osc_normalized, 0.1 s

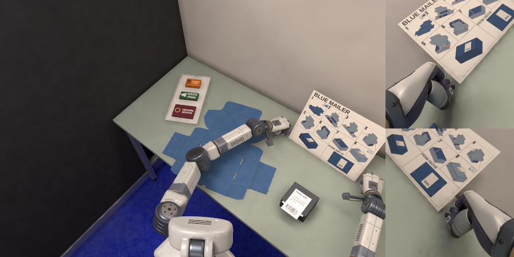R 823 -197 12, 38 18 -91, 82 38 42, 0, tips 21 44 80, 17 47 124, 6 44 74, -10 40 66, -22 39 60. L 821 212 12, 38 -18 -91, -82 38 -42, 0, tips 21 -44 80, 18 -45 123, 6 -43 75, -10 -40 66, -22 -39 60. Base. Camera -24 -207 1352, 33 49 -81, 72 -68 -12

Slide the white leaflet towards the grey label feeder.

[0.000, 0.000, 0.000, 0.000, 0.000, 0.000, 1.00, 0.000, 0.000, 0.000, 0.000, 0.000, 0.000, 0.000, 0.000, 0.000, 0.000, 0.000, 0.000, 0.000, 0.000, 0.000, 0.000, 0.000, 0.000, 0.000, 0.000, 0.000, 1.00, 0.000, 0.000, 0.000, 0.000, 0.000, 0.000, 0.000, 0.000, 0.000, 0.000, 0.000, 0.000, 0.000, 0.000, 0.000, 0.000, 0.000, 0.000]
